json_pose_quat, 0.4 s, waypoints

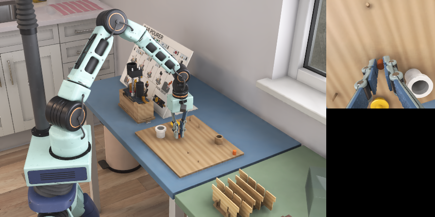R 468 217 34, 0 1 -100, -97 -26 0, 14. Base. Camera 188 -1323 1001, 12 87 -48, 99 -13 1
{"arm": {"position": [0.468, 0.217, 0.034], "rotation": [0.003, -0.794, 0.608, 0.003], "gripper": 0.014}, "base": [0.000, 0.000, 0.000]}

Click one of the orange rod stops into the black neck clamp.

{"arm": {"position": [0.413, 0.303, 0.135], "gripper": 0.008}}
